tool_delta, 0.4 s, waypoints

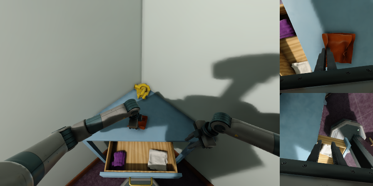R 286 723 240, -24 97 -2, 7 0 -100, 35. L -24 771 368, 7 100 6, 10 -7 99, 5. Base. Head 0 49. Camera 1596, 0 75 66, 100 0 0

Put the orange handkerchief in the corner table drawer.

R500500500 L490383504500496490502 B500500500
